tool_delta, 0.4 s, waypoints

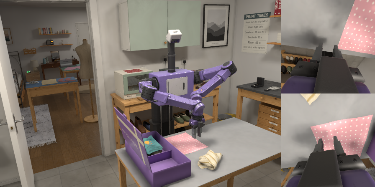R 351 697 1354, 0 100 0, -90 0 -43, 36. L 395 696 1564, 1 100 1, -90 1 -43, 37. Base. Camera 786, -1 27 96, 100 5 0

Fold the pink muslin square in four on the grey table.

R521451545501501500494 L470562546499500500493 B500500500
